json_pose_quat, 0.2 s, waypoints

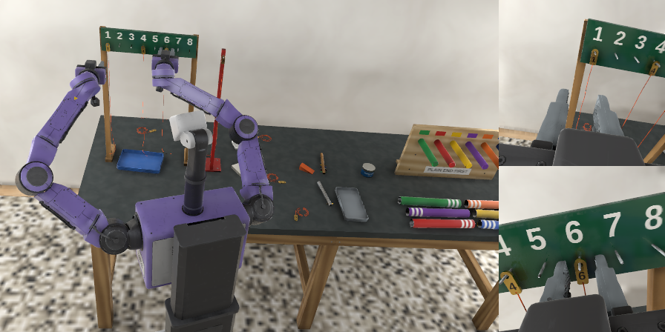R 677 -74 1352, 95 -31 0, -31 -95 0, 32. L 611 200 1348, 95 -30 -14, -30 -95 0, 32. Base. Camera -1050 407 2199, 70 -37 -60, -38 -92 13
{"right": {"position": [0.677, -0.074, 1.352], "rotation": [0.109, 0.698, -0.110, 0.699], "gripper": 0.032}, "left": {"position": [0.611, 0.200, 1.348], "rotation": [0.099, 0.746, -0.114, 0.649], "gripper": 0.032}, "base": [0.000, 0.000, 0.000]}

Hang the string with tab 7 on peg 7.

{}
